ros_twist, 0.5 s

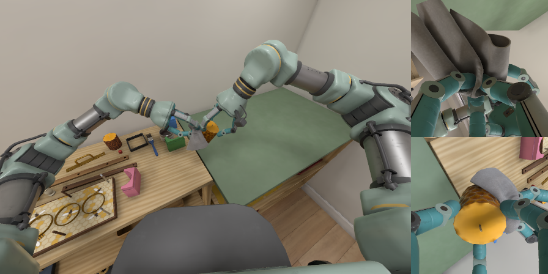R 462 -51 235, 5 50 -87, 46 76 46, 56, tips 0 -34 146, 30 18 146, -35 20 146. L 470 6 232, -8 -88 -47, 100 -9 -1, 1, tips 0 4 147, 8 -8 147, -7 -8 146. Base. Head -4 45. Camera 108 -5 548, 70 -5 -71, -6 -100 0

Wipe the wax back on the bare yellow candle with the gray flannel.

right_twist: {linear: {x: 0.000, y: 0.000, z: 0.000}, angular: {x: -0.05, y: -0.69, z: 1.20}}
right_gripper: {position: 0.041}
right_thumb: {thumb_x: 0.000, thumb_y: 0.000, thumb_z: 0.000}
right_index: {index_x: 0.000, index_y: 0.000, index_z: 0.000}
right_middle: {middle_x: 0.000, middle_y: 0.000, middle_z: 0.000}
left_twist: {linear: {x: -0.003, y: -0.009, z: 0.023}, angular: {x: 0.00, y: -0.01, z: 0.00}}
left_gripper: {position: 0.043}
left_thumb: {thumb_x: 0.000, thumb_y: 0.000, thumb_z: 0.000}
left_index: {index_x: 0.000, index_y: 0.000, index_z: 0.000}
left_middle: {middle_x: 0.000, middle_y: 0.000, middle_z: 0.000}
cmd_vel: {linear: {x: 0.000, y: 0.000}, angular: {z: 0.000}}
head: {pan: 0.00, tilt: 0.00}
